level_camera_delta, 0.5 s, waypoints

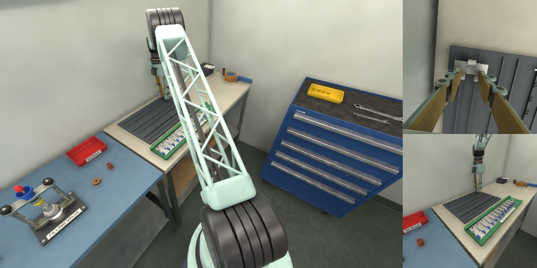R -273 667 1098, 0 100 0, 82 0 -57, 41. Camera 726, 0 70 72, 100 0 0

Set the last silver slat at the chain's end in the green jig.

R605481462500500500490
